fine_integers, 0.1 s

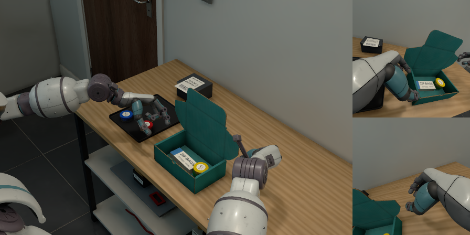R 888 -236 174, 27 72 -64, 94 -35 0, 29, tips 21 33 153, 30 83 154, 6 83 155. L 793 141 120, 2 -76 -65, -100 -3 0, 45, tips 21 -13 154, 21 -103 155, 9 -54 93. Base. Camera -7 -922 1153, 51 61 -60, 77 -64 0
88835,-23574,17354,-20340,-14129,-9506,2947,2110,3324,15286,2968,8308,15444,578,8313,15468,79254,14117,11963,17328,-16877,7978,4510,2106,-1311,15357,2137,-10309,15503,876,-5413,9313,0,0,0

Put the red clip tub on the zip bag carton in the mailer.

88840,-23555,17338,-20345,-14130,-9498,2968,2060,3273,15305,2965,8331,15449,600,8295,15506,79758,19312,11015,18118,-16289,8217,4526,2118,-1274,15358,2139,-10333,15503,877,-5484,9261,-14,-9,0
